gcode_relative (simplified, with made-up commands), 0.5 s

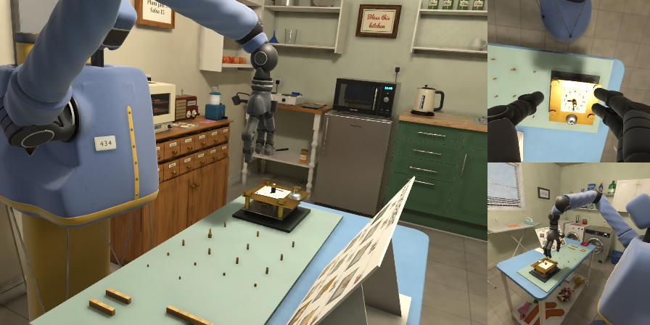R 557 169 203, 0 0 -100, -18 98 0, 89, tips 0 -57 177, 15 54 178, -15 54 177. Base. Camera 1141 -782 472, -53 81 -26, 82 57 8

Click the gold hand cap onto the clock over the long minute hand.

G91 G1 X-9.6 Y-5.2 Z9.2 A0.0 B0.0 C0.0 S89.6
M100 (middle) 0.0 0.5 1.2
